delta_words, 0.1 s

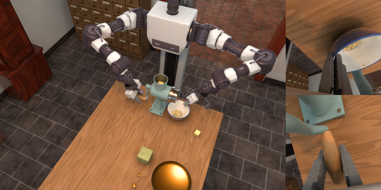R -22 1108 835, 38 93 0, -41 17 -90, 28. L 244 1104 788, -47 88 11, -75 -33 -57, 3. Camera 1149, -1 79 62, 100 1 0

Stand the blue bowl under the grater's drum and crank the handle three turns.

R right 10 down 5 away 24 tipaway 0 close 28 L right 0 tipaway 0 close 3
